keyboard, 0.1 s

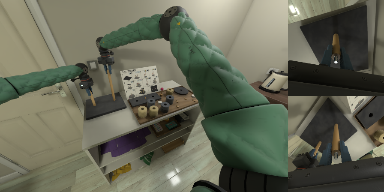R -290 293 762, 0 100 0, 99 0 -11, 21. L -451 447 681, 0 100 0, 4 0 100, 20. Base. Head -22 34. Camera 1467, 0 57 82, 100 -1 0

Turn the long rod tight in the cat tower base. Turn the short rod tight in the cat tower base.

R> a1 e12 x20 L> e12 x20
